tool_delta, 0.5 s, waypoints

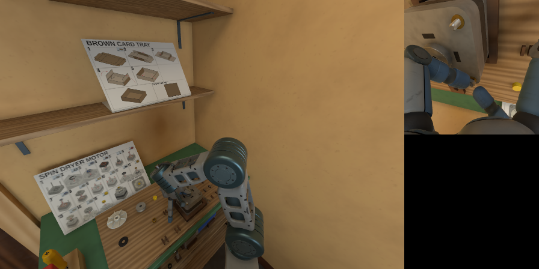R -127 629 489, 7 91 40, -99 0 16, 12, tips 0 -16 127, 124 0 138, 0 16 128, -124 0 138. Base. Camera 729, 0 50 87, 100 0 0

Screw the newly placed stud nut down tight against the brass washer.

R501499500500500501490t500505500i500500500m500495499r500500500 B500500500
